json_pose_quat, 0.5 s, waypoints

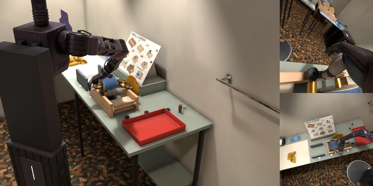R 469 2 136, -3 8 -100, -38 92 9, 60, tips 10 6 105, 20 79 105, 5 79 105, -8 33 55, -18 33 50. Base. Camera -933 -845 963, 82 32 -47, 37 -93 1
{"arm": {"position": [0.469, 0.002, 0.136], "rotation": [0.008, 0.192, -0.980, -0.044], "gripper": 0.060, "thumb": [0.010, 0.006, 0.105], "index": [0.020, 0.079, 0.105], "middle": [0.005, 0.079, 0.105], "ring": [-0.008, 0.033, 0.055], "little": [-0.018, 0.033, 0.050]}, "base": [0.000, 0.000, 0.000]}

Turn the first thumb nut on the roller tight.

{"arm": {"position": [0.441, -0.009, 0.136], "rotation": [0.010, 0.190, -0.981, -0.042], "gripper": 0.069, "thumb": [0.016, -0.003, 0.104], "little": [-0.017, 0.033, 0.050]}}
